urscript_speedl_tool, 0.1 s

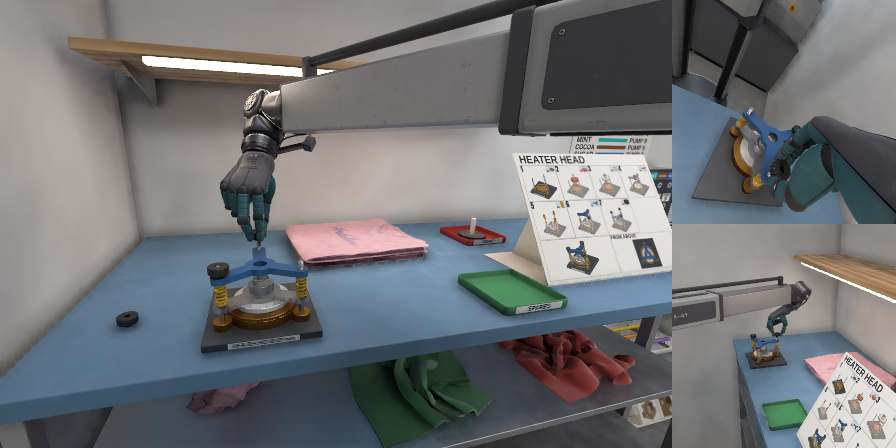R -131 159 525, 0 100 0, -11 0 -99, 20, tips 14 28 122, 23 63 123, 6 64 123, -8 28 64, -17 31 56. Base. Camera 291, 1 26 96, 100 -2 0

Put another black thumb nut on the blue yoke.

speedl(in_tool([0.005, 0.001, 0.023, 0.00, 0.00, 0.00]), a=5)
rq_move(240)
set_thumb([0.000, 0.000, 0.000])
set_index([0.000, 0.000, 0.000])
set_middle([0.000, 0.000, 0.000])
set_ring([0.000, 0.000, 0.000])
set_little([0.000, 0.000, 0.000])
set_base([0.000, 0.000, 0.00])
